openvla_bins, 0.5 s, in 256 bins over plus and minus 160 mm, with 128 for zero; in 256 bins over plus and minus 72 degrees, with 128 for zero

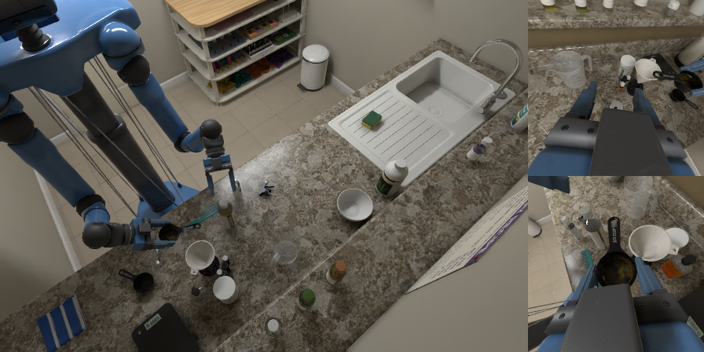R -331 200 1021, 75 10 65, 32 80 -50, 67. L -146 52 1053, 20 98 -2, -98 20 -7, 66. Base. Camera 1215, -4 -52 -86

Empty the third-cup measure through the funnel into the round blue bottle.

106 148 198 128 123 120 178 128 128 128 128 128 128 180 128 128 128
